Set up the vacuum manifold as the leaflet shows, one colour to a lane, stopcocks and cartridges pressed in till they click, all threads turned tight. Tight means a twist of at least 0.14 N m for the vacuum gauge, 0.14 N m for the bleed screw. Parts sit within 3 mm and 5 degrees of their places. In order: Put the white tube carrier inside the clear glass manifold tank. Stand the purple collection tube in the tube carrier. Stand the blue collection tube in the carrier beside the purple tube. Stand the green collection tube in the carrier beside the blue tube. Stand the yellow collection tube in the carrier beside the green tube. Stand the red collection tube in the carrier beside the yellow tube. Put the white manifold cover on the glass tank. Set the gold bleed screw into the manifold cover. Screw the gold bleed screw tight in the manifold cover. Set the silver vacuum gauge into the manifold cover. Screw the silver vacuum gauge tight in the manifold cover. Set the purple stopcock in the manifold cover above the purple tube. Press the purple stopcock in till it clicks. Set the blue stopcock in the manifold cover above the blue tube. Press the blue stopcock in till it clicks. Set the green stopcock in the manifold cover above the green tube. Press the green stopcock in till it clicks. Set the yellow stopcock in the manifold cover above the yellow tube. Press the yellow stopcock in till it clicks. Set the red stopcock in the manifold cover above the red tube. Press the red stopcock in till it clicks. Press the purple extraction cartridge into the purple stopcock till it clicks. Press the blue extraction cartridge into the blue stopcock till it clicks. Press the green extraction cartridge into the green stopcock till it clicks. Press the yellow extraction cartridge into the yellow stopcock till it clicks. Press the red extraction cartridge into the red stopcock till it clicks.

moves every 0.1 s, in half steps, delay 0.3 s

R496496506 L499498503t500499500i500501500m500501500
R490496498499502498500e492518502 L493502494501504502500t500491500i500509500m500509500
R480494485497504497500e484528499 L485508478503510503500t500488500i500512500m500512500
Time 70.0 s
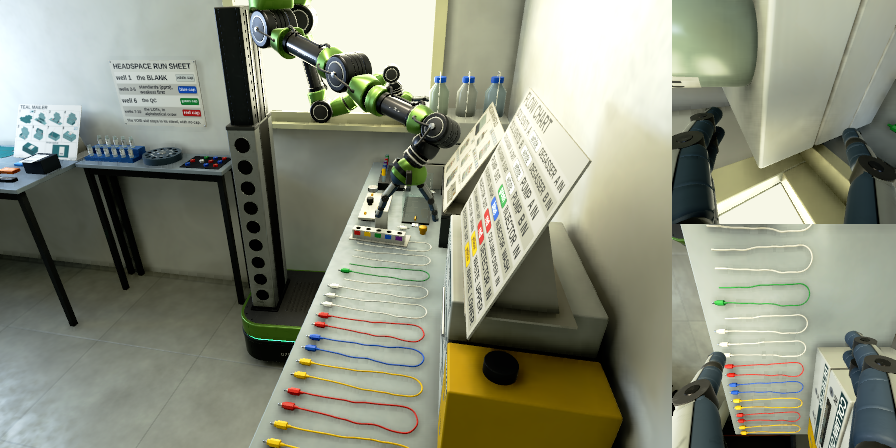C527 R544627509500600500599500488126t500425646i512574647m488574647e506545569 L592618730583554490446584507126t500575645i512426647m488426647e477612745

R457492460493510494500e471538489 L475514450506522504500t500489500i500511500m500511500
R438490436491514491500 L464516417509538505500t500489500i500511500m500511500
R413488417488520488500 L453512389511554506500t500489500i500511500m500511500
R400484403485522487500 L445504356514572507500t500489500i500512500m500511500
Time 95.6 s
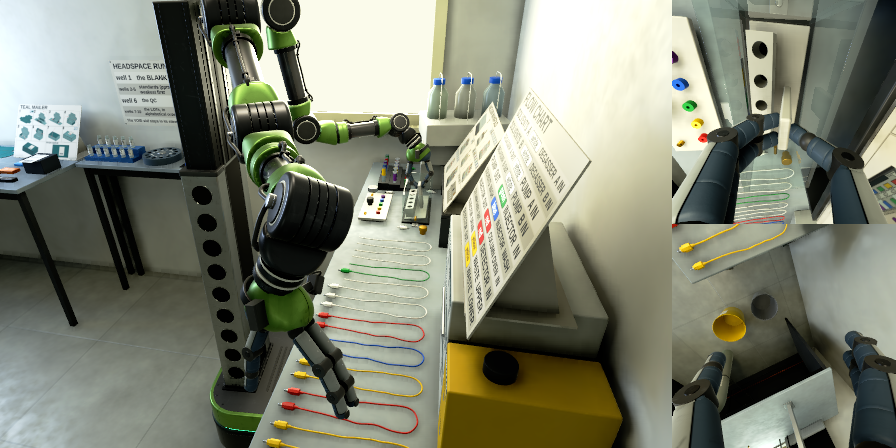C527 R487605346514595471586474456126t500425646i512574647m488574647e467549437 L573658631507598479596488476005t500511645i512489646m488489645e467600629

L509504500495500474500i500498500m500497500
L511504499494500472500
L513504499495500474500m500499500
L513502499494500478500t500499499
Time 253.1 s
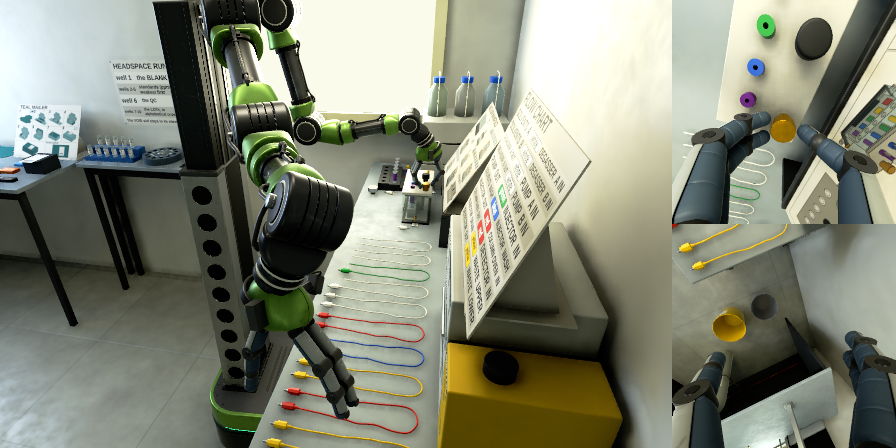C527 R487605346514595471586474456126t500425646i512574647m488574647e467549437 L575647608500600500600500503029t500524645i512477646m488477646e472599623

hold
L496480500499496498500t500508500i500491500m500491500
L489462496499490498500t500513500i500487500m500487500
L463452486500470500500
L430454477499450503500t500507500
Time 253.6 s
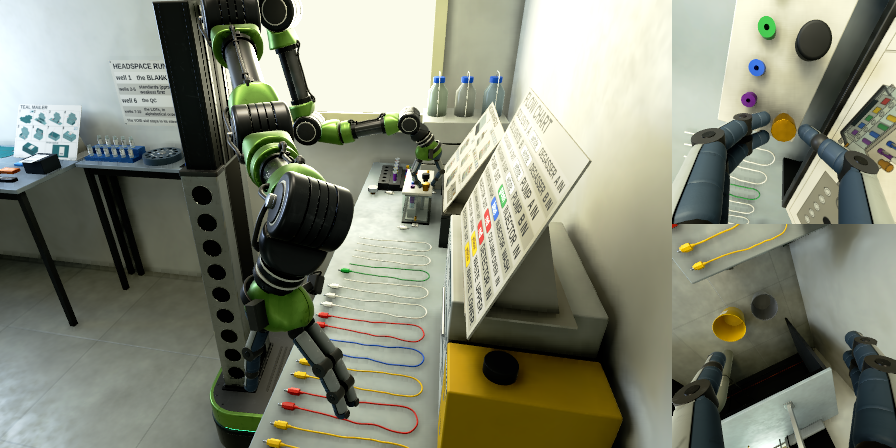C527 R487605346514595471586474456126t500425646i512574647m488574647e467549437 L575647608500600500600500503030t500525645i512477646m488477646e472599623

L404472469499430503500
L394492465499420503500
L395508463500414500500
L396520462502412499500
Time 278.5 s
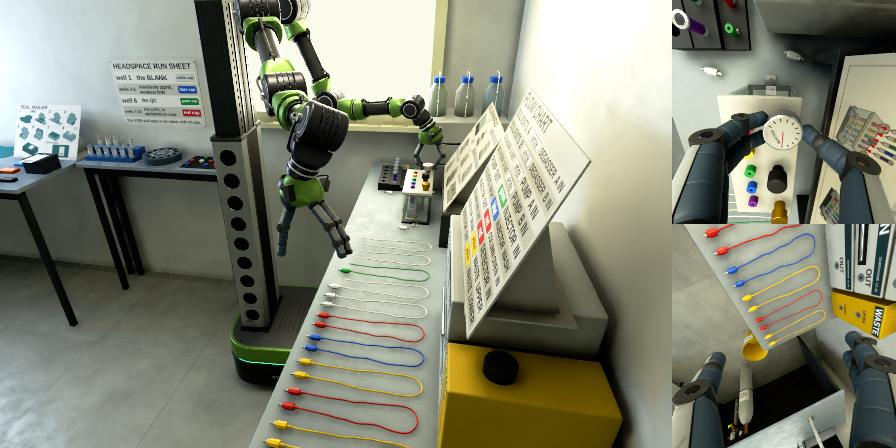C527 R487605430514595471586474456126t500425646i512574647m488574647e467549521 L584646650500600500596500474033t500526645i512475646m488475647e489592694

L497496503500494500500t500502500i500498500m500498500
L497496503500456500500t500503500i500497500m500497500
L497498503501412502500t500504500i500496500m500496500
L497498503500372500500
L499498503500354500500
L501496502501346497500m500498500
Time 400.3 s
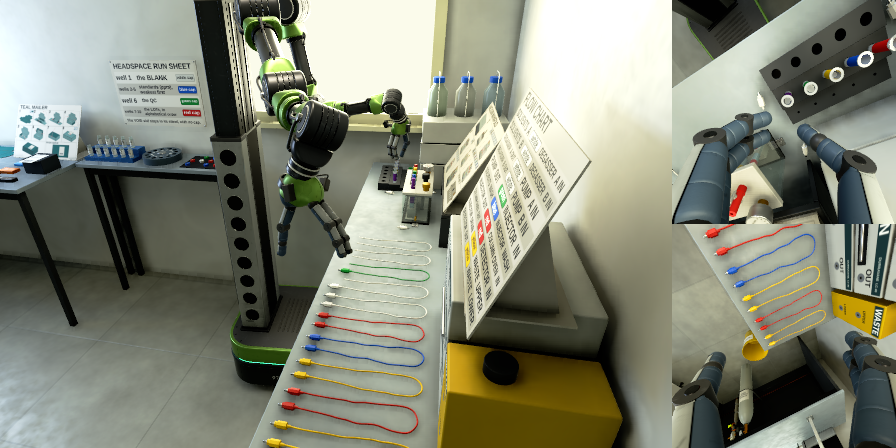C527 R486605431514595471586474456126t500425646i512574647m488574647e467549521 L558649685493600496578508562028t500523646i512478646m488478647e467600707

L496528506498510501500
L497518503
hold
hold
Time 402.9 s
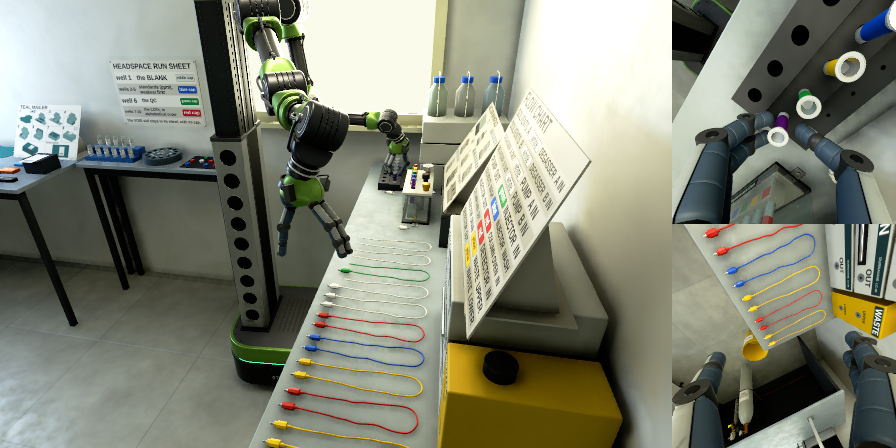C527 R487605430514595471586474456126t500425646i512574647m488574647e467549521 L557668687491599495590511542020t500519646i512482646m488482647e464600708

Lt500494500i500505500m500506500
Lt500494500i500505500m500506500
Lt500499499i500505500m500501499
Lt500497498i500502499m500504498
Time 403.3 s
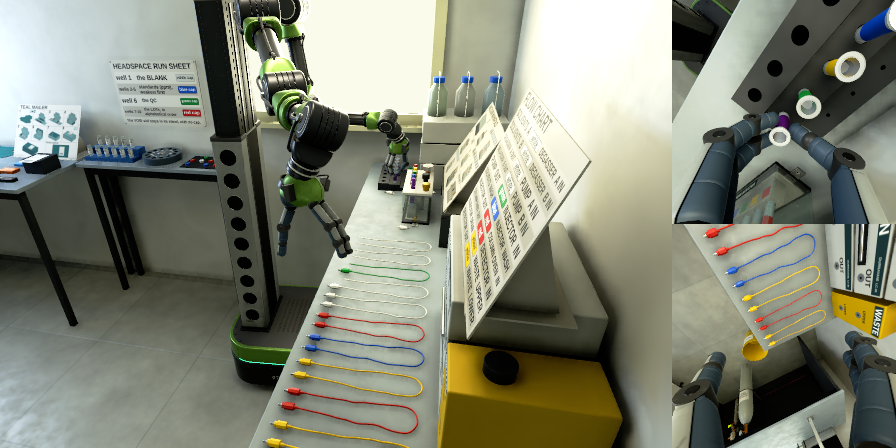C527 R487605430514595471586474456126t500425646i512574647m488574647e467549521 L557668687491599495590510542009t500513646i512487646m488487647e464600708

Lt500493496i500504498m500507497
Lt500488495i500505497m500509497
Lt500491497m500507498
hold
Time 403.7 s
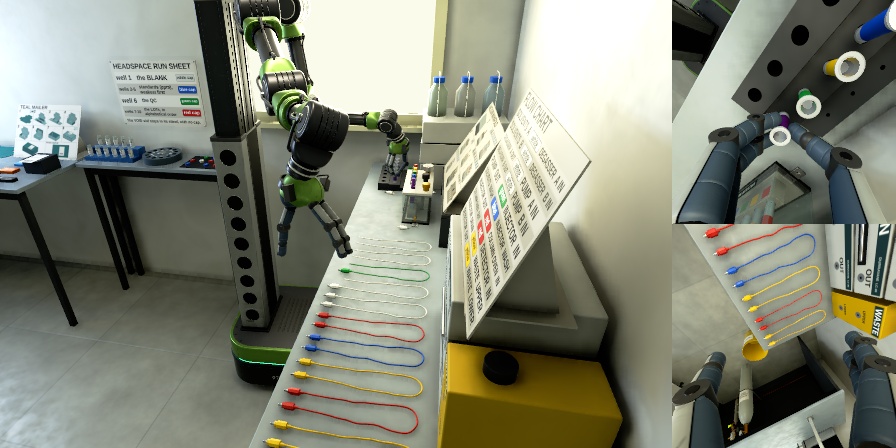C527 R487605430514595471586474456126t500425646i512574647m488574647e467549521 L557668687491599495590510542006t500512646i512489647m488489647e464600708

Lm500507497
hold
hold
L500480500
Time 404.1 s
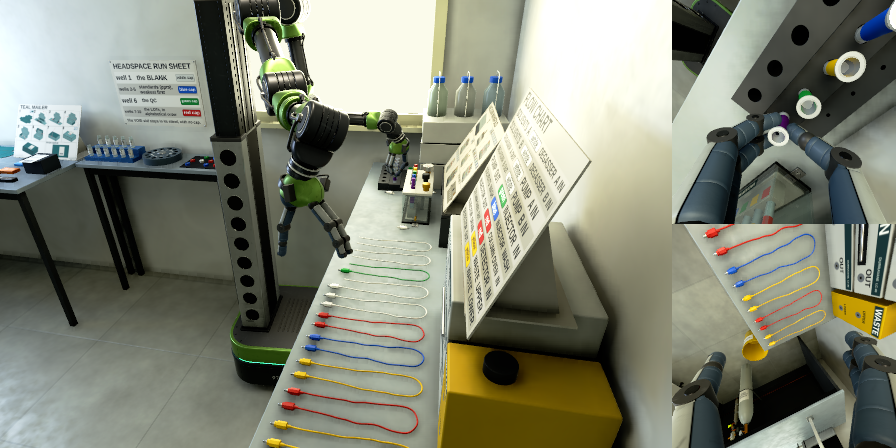C527 R487605430514595471586474456126t500425646i512574647m488574647e467549521 L557668687491599495590510542004t500510645i512489646m488489647e464600708

L499458498
L498426496
L495398494501502502500
L499374478501504502500
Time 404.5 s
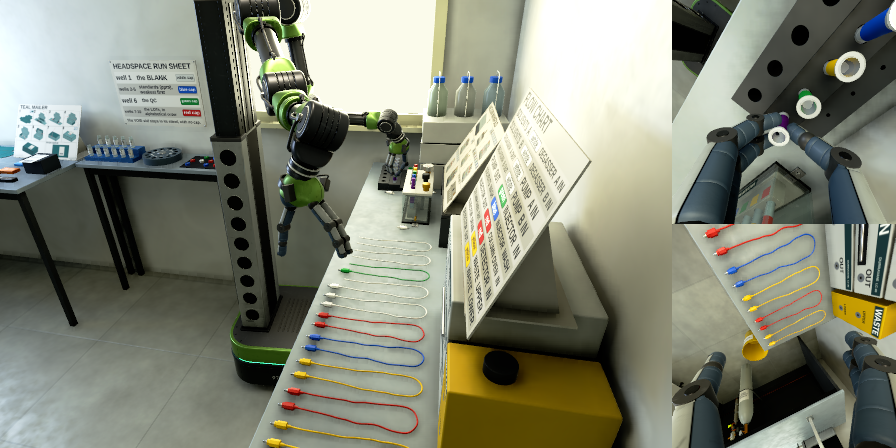C527 R487605430514595471586474456126t500425646i512574647m488574647e467549521 L557667687491599495590510542004t500510645i512489646m488489647e464600708

L502358462500508500500
L506352442500510500500t500492497i500506498m500508497
L506354427500512500500t500491496m500509496
L507370406500516500500t500490495i500507497
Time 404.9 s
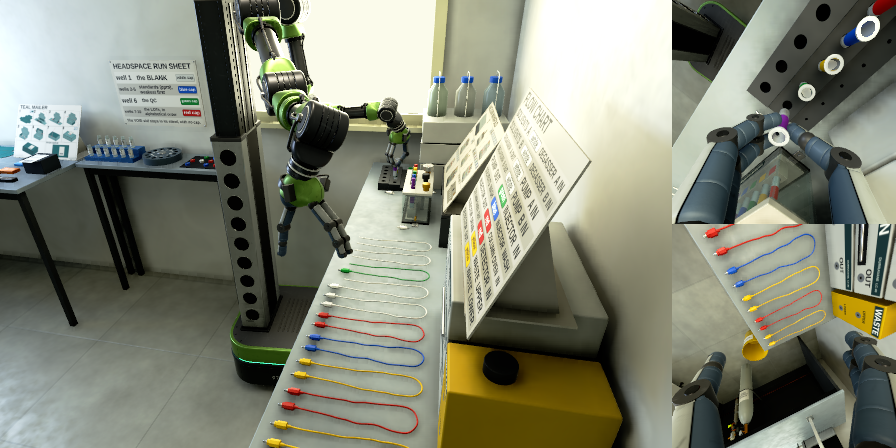C527 R486605430514595471586474456126t500425646i512574647m488574647e467549521 L557651685491599496590510541004t500510645i512489646m488489647e465600707

L509390386498520501500
L511422363498524501500t500490496
L512450349498526501500t500494498i500505498m500507497
L514476339501528502500
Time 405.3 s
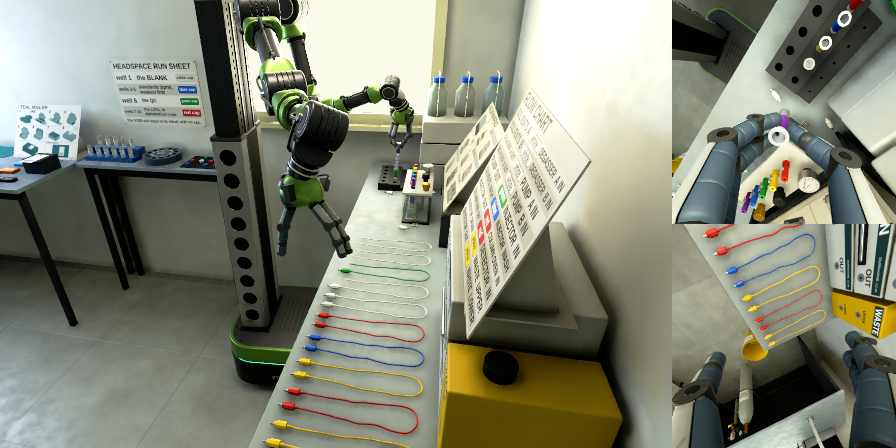C527 R487605430514595471586474456126t500425646i512574647m488574647e467549521 L559629672491600497593510535003t500510645i512489646m488489647e474598702

L513490338501528502500t500493497
L514496335501528502500t500491497i500506498m500508497
L514498339500528500500t500490496i500507497m500509497
L511498356497524499500
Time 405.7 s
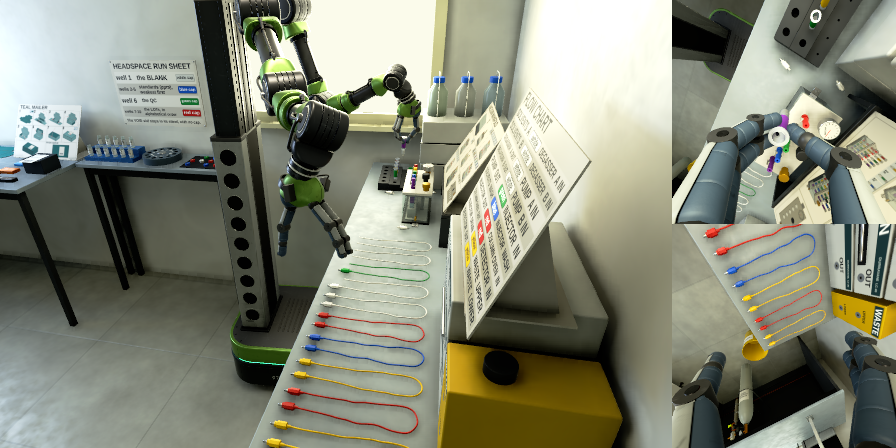C527 R487605430514595471586474456126t500425646i512574647m488574647e467549521 L561621648490599498597510521004t500510645i512489646m488490647e484593690

L508498379497520499500
L504500412497516497500m500510496
L502500442
L501504469497506499500t500492497i500506498m500508497
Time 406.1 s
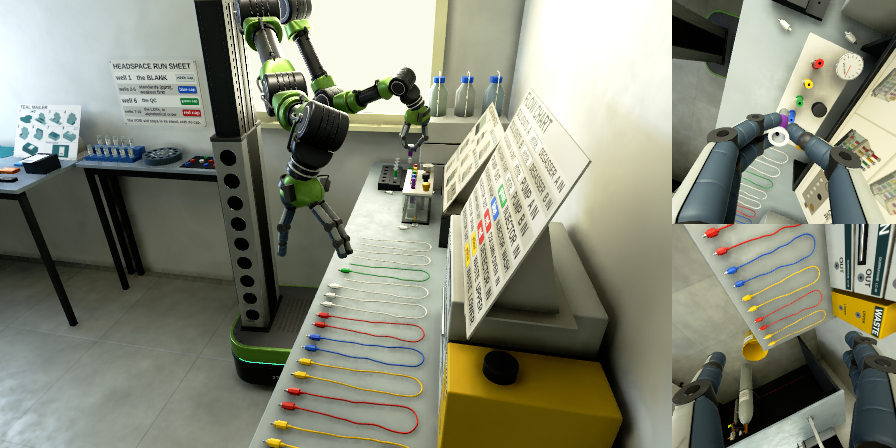C527 R487606430513595471586474456126t500425646i512574647m488574647e467549522 L564621623489599501599511507003t500510645i512489646m488489647e492586677

L500508485t500494497i500505498m500507497
L499508494
hold
hold
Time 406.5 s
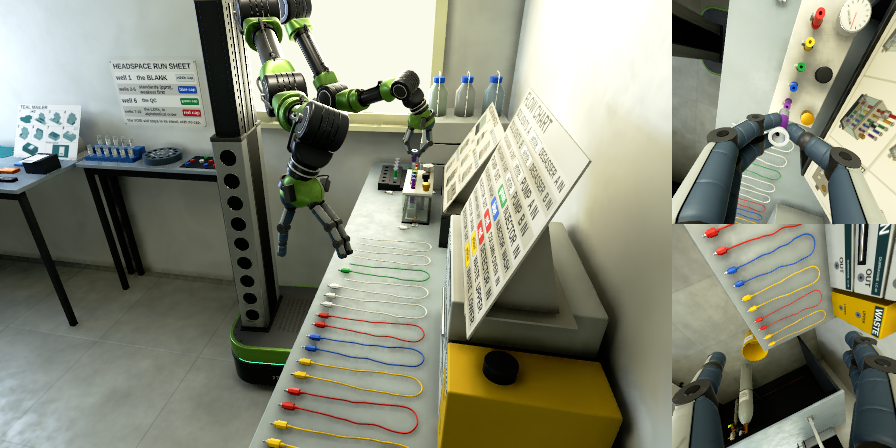C527 R487605430514595471586474456126t500425646i512574647m488574647e467549522 L565621614490599501599510501003t500510645i512489646m488490647e493584673

hold
hold
hold
hold
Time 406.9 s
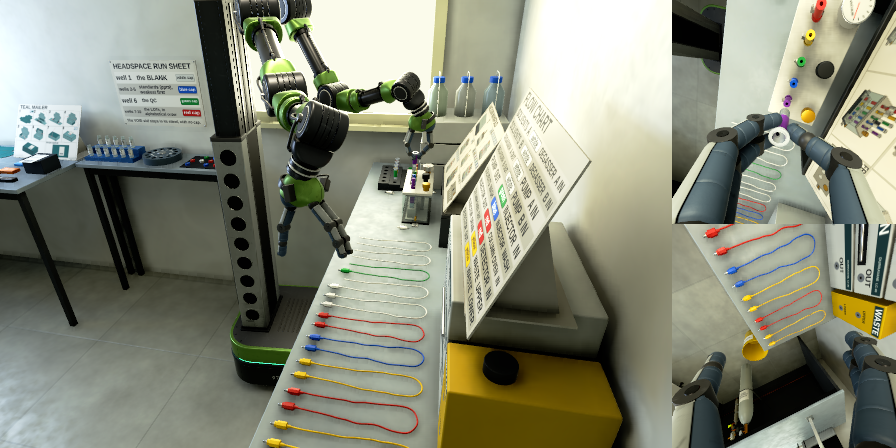C527 R487605430514595471586474456126t500425646i512574647m488574647e467549522 L565622612489599500599511501004t500511645i512489646m488490647e493583672

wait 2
L499504507497502499500
L499510512
L498518514495500498500
L498520514
L497520512
L497518508497500499500
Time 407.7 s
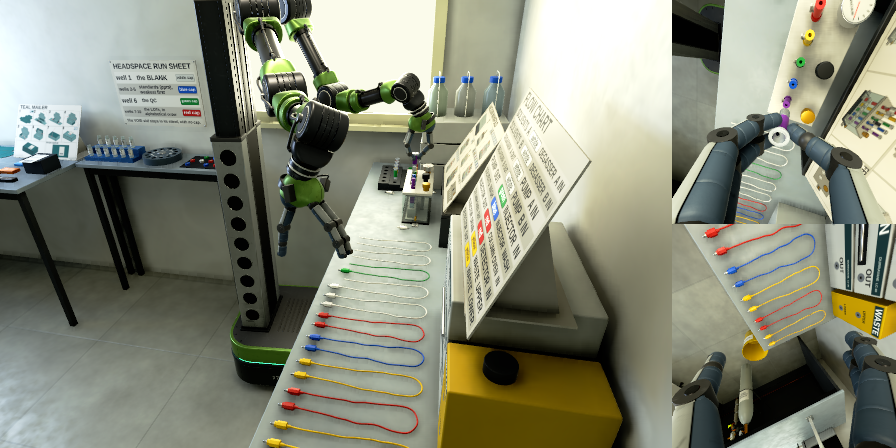C527 R487605430514595471586474456126t500425646i512574647m488574647e467549522 L565624613490599499599510500004t500511645i512489646m488490647e493584674

L498514505
L498510501
L498506501
L498504501
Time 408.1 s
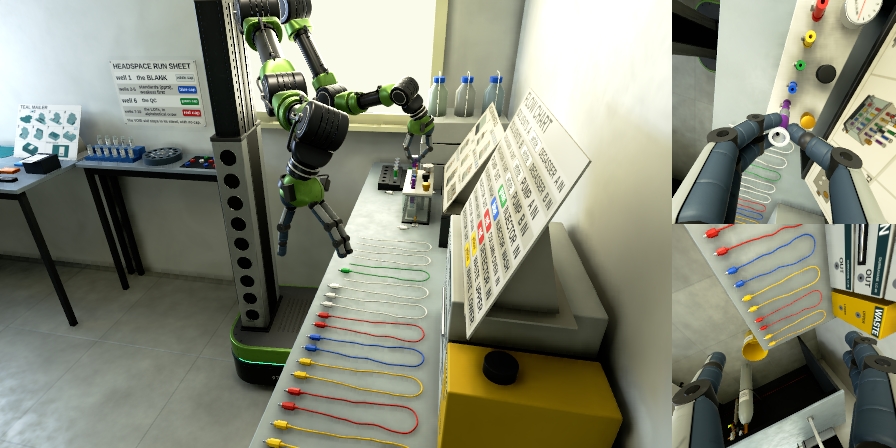C527 R487605430514595471586474456126t500425646i512574647m488574647e467549522 L565627614490599497600510500004t500511645i512489646m488490647e492586676

L498504501
hold
L497504503
L497504503
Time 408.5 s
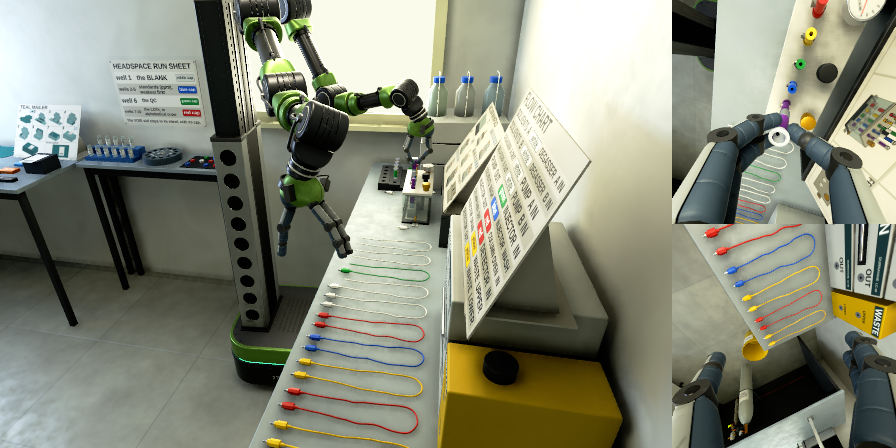C527 R487605430514595471586474456126t500425646i512574647m488574647e467549522 L565628614490599497600510500004t500511645i512489646m488490647e491586676

hold
hold
Lt500492497m500507497
Lt500491497i500506498m500508497
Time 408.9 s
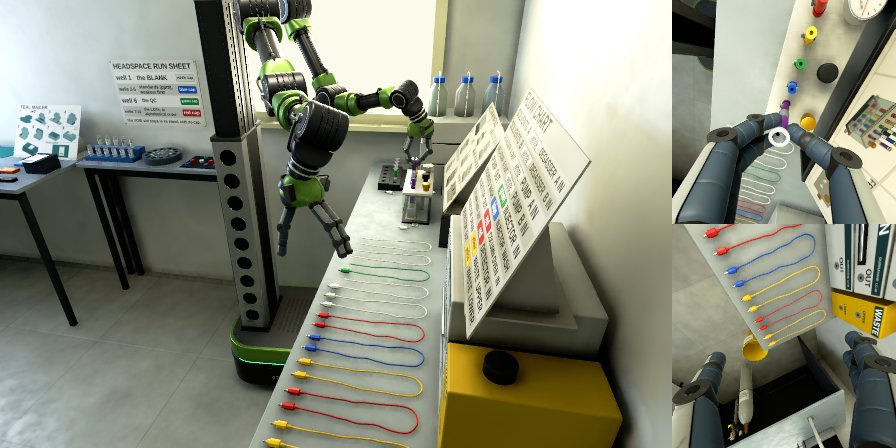C527 R486605430514595471586474456126t500425646i512574647m488574647e467549522 L565629614491600497600509500004t500511645i512489646m488490646e491586676

Lt500490496i500507497m500509496
hold
L497504503t500485493i500512495m500513494
L497508503t500479489i500516493m500517492
L497514503m500518492
L497518503
L497522503i500517492
L497524503
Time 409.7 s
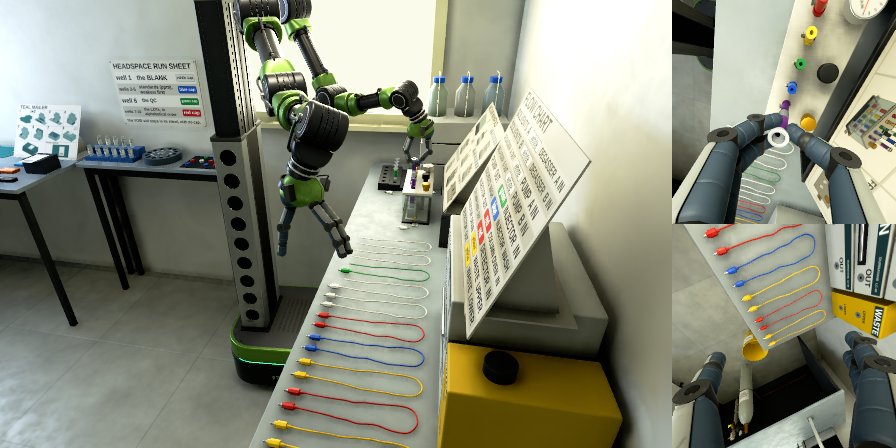C527 R487605430514595471586474456126t500425646i512574647m488574647e467549522 L565629614491600497600509500001t500509644i512490645m488491646e491586676

L497528503
L495530504t500480489i500515493m500517492
L495532504
hold
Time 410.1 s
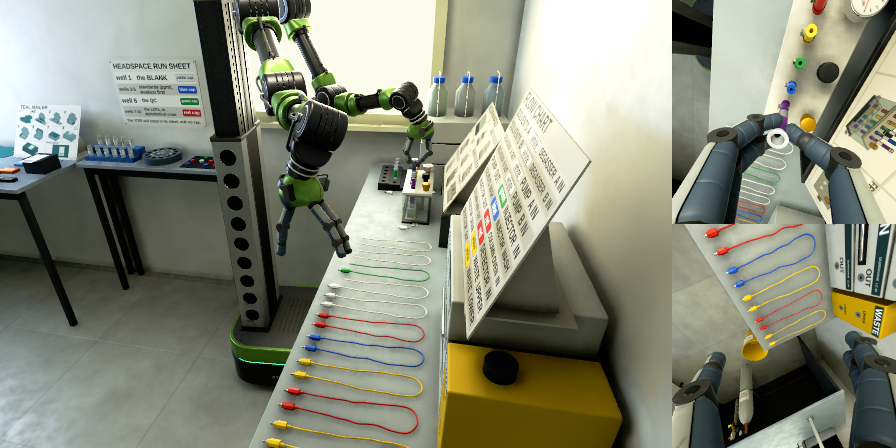C527 R486605431514595471586474456126t500425646i512574647m488574647e467549522 L566630614491600497600509500001t500508644i512490645m488491646e492585676

L495530504
hold
hold
hold
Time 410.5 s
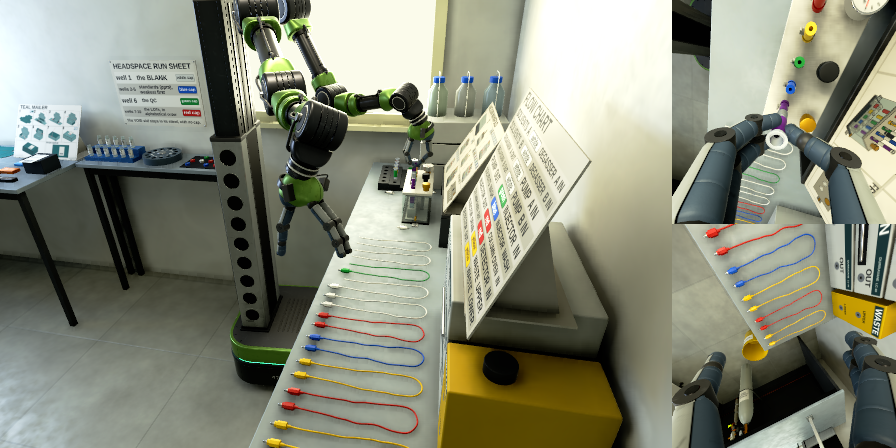C527 R486605431514595471586474456126t500425646i512574647m488574647e467549521 L566631614491600496600509500000t500507643i512489644m488491646e492585675

L494530507t500479489i500518493m500519491
L493532508i500519493
Lt500479488
L494526507
hold
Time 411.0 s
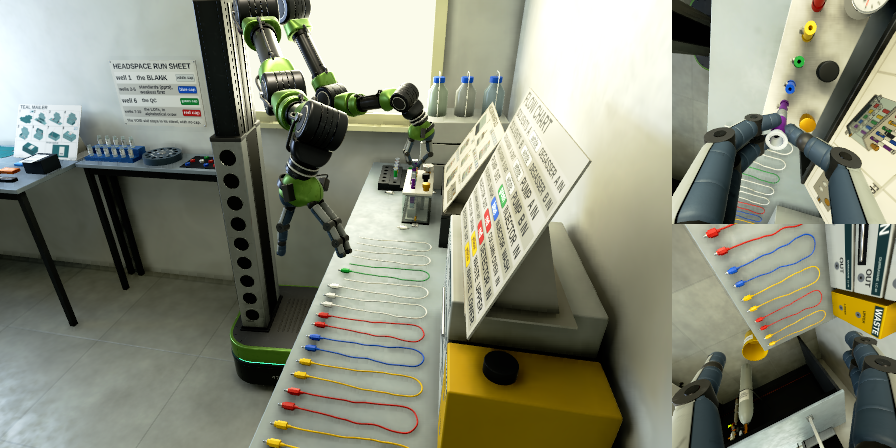C527 R486605431514595471586474456126t500425646i512574647m488574647e467549521 L566631614491600497600509500000t500507643i512489645m488491646e492585675

hold
hold
hold
hold
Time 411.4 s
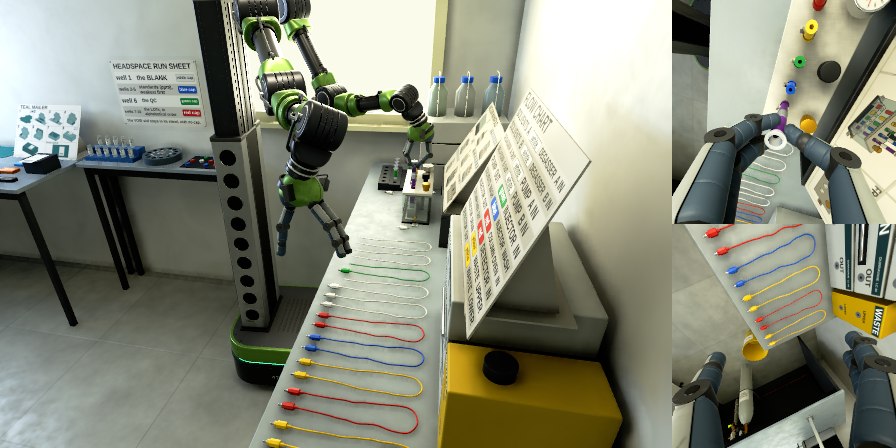C527 R486605431514595471586474456126t500425646i512574647m488574647e467549521 L566632614491600496600509500000t500507642i512488645m488491646e492585676

Lt500489495i500510497m500510496
Lt500501500i500501500m500501500
Lt500502500i500499500m500499500
Lt500503500i500497500m500498500
Lt500503500i500496500m500497500
Lt500508501i500492501m500491500
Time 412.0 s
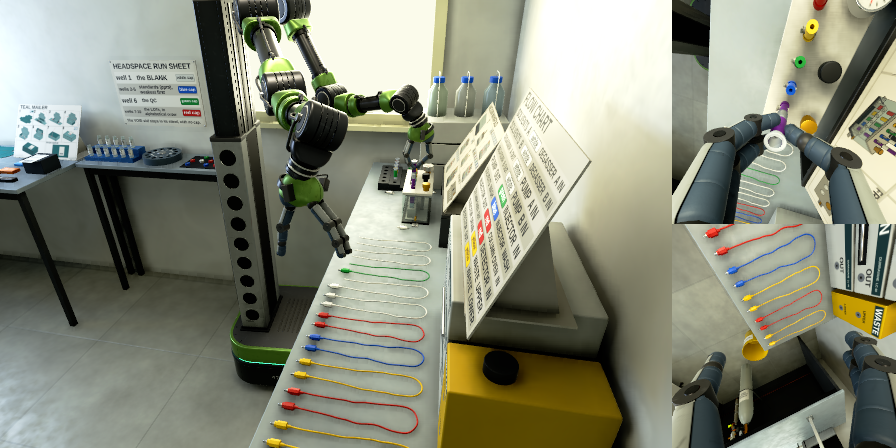C527 R486605430514595471586474456126t500425646i512574647m488574647e467549521 L566634614490599497600510500004t500509643i512487645m488489646e491586676

Lt500511502i500491501m500490500
Li500493501m500489501
Li500499501m500495501
Lm500499501
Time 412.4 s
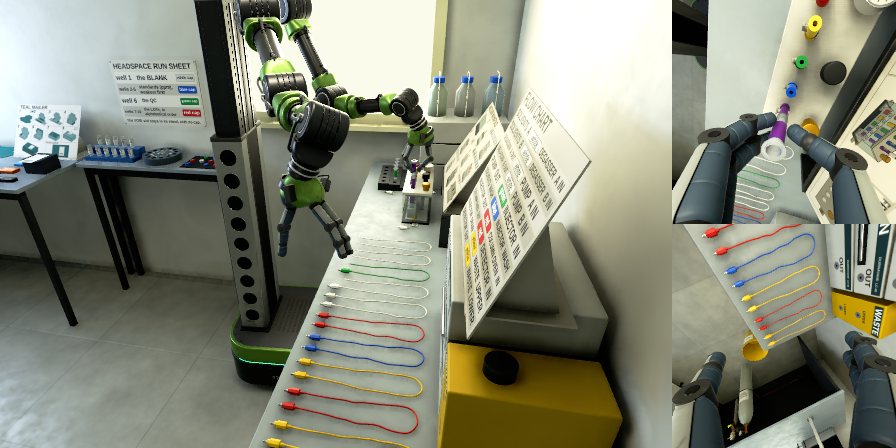C527 R487605430514595471586474456126t500425646i512574647m488574647e467549522 L565635614490599497600510500017t500516644i512480646m488483646e491586676

Lt500501501
L498500501t500501501i500501500m500502500
hold
hold
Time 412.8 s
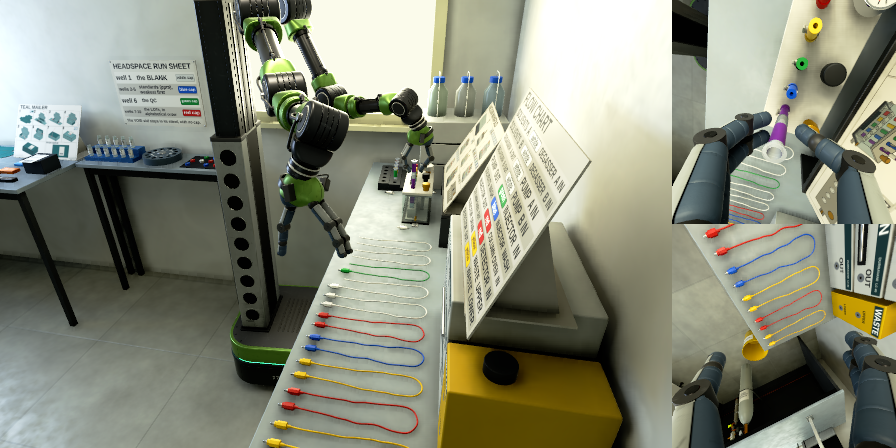C527 R487605430514595471586474456126t500425646i512574647m488574647e467549522 L565635614490599497600510500026t500521645i512479647m488478647e491586676

L496498502
hold
L496498502
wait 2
L497482503t500501500i500499500m500499500
L497462503
L497438503
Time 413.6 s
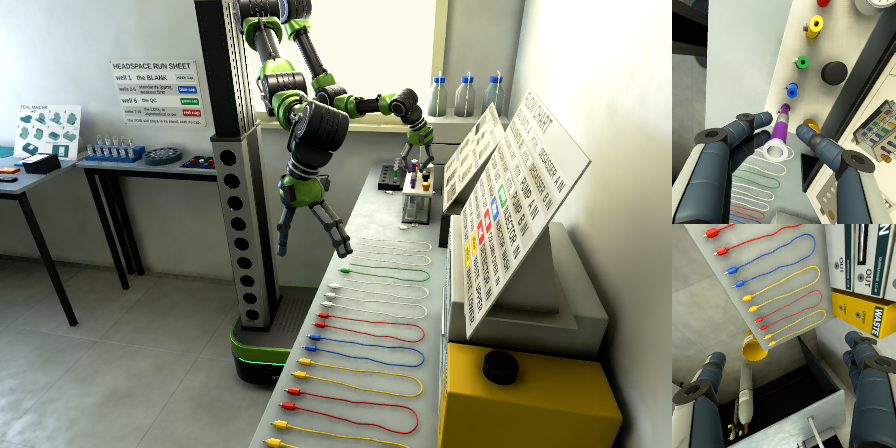C527 R487605430514595471586474456126t500425646i512574647m488574647e467549522 L565635614490600497600510500026t500522646i512479647m488479647e491586676

L498426510
L499426536500496500500
L499438573501492502500
L498458615501486502500
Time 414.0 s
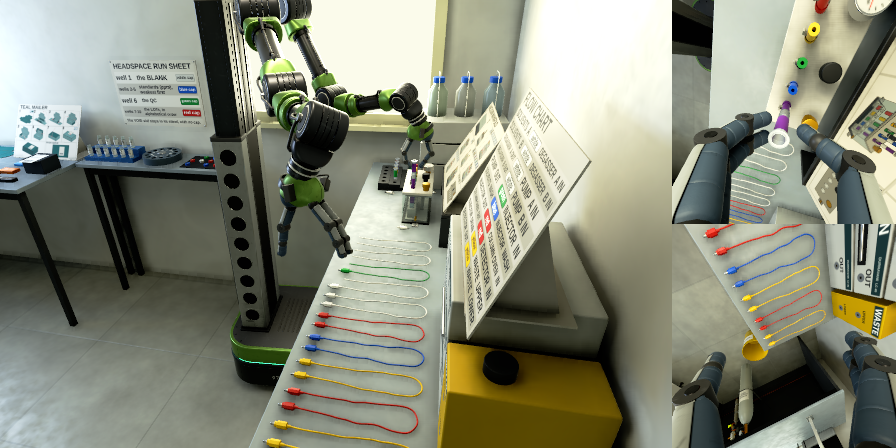C527 R487605430514595471586474456126t500425646i512574647m488574647e467549522 L565628614491600497600509500027t500523646i512478647m488478647e491586676

L497478647501482502500
L496492663500480500500
L494498668500480500500
L492498669499480498500
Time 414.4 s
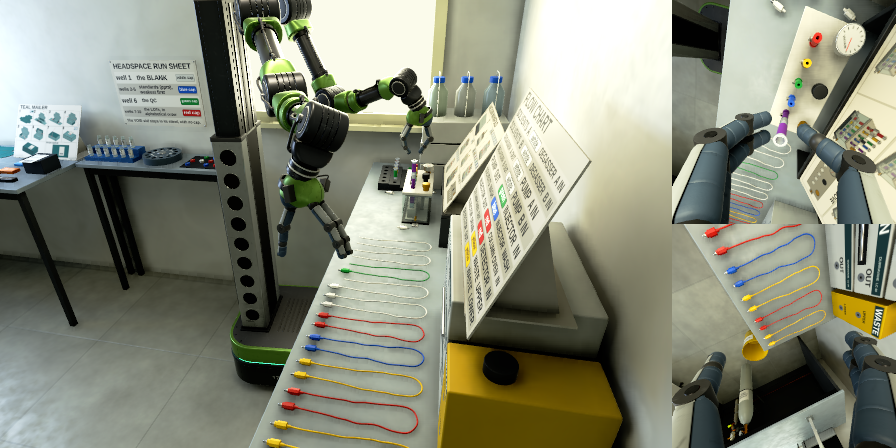C527 R487605430514595471586474456126t500425646i512574647m488574647e467549522 L565620628490599496599510506028t500523646i512478647m488478647e489589683

L489498668501480497500
L480496668501480497500
L475496666502480499500
L484498666502480499500
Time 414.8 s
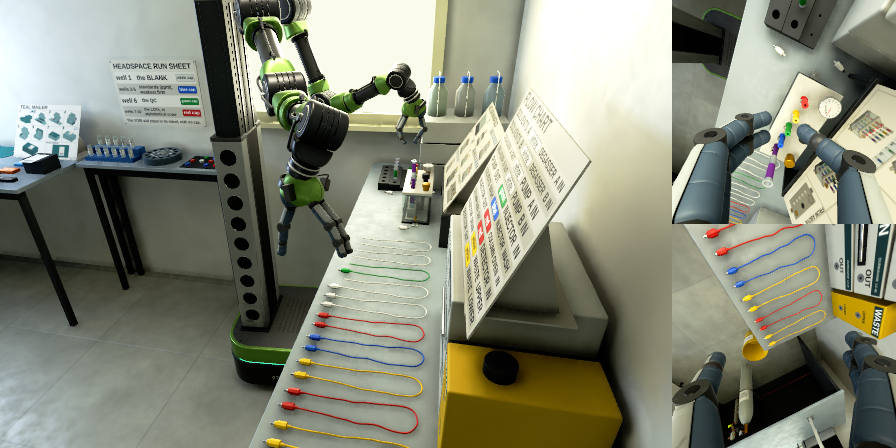C527 R487605431514595471586474456126t500425646i512574647m488574647e467549521 L564620655492599495598509517028t500523646i512478647m488478647e482595695

L501504665502480499500
L511520662503482501500
L513540657502482504500
L507570644502484504500
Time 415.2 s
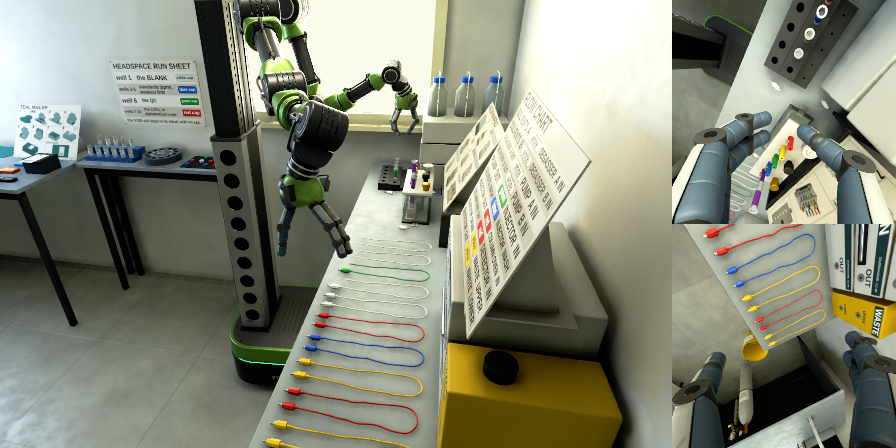C527 R486605430514595471586474456126t500425646i512574647m488574647e467549521 L561619681493600494596508528028t500523646i512478647m488478647e474598705

L501598627503486503500
L498620605503488503500
L494634587505490502500
L495628566
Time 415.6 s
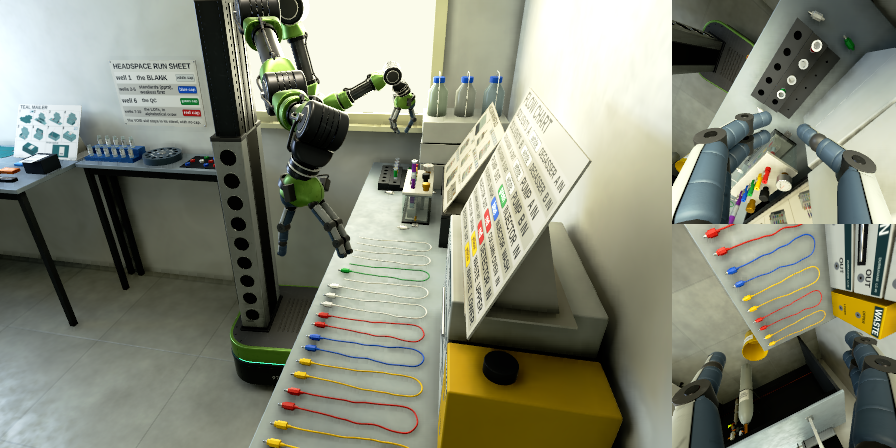C527 R487605431514595471586474456126t500425646i512574647m488574647e467549521 L563628704492599494593510536028t500523646i512478647m488478647e470599710

L496616548503494501500
L499588531502496499500
L499564518
L500540509
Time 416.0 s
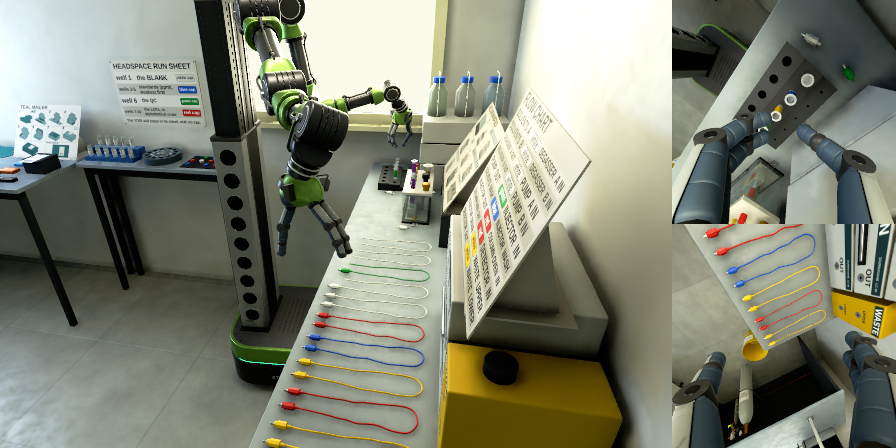C527 R486605430514595471586474456126t500425646i512574647m488574647e467549521 L562649716490599495591511541028t500523646i512478647m488478647e466600711

L497526503
hold
hold
L499502503
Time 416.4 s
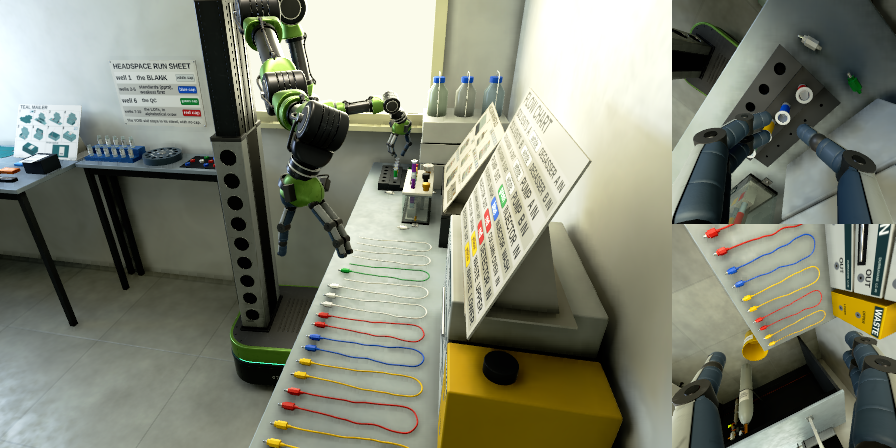C527 R487605430514595471586474456126t500425646i512574647m488574647e467549521 L563657718490599495590511542028t500523646i512478647m488478647e465600711

hold
hold
hold
hold
hold
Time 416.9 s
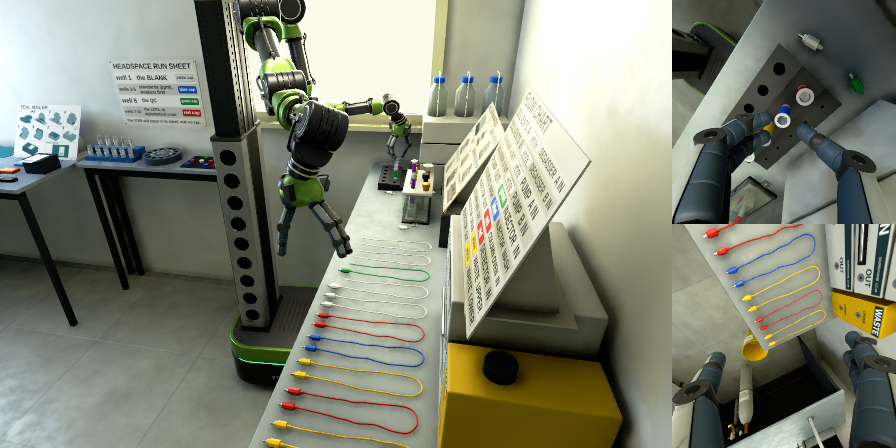C527 R487605430514595471586474456126t500425646i512574647m488574647e467549521 L563658718491599496590510542028t500523646i512478647m488478647e465600711

hold
L498518501
L498536501
L496552502
L496554502
L497540503
hold
